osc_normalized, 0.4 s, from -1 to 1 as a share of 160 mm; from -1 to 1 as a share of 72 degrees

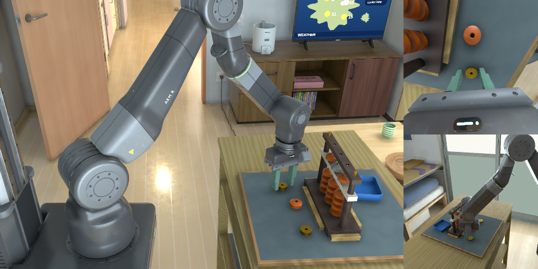R 525 234 833, 0 0 -100, -92 -40 0, 41. Base. Camera 285 -685 1534, 1 86 -51, 100 -1 0

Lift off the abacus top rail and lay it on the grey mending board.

[0.003, -0.013, 0.500, 0.000, 0.000, 0.000, 0.26, 0.000, 0.000, 0.000]
